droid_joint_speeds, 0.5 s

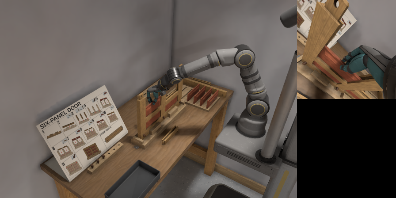R joints -17 19 16 98 -39 35 57, 522 230 210, 3 4 -100, 100 2 3, 4, tips 13 30 105, 19 46 106, 3 46 104. Torso joints 588. Base. Camera -109 1132 979, 49 -67 -56, -81 -59 0

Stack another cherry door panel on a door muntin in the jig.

[0.11, -0.11, 0.09, -0.22, 0.26, 0.26, -0.33, 0.85, 0.001, -0.012, 0.001, 0.002, 0.010, 0.000, 0.000, 0.007, -0.001, 0.000, 0.000, 0.000, 0.000]
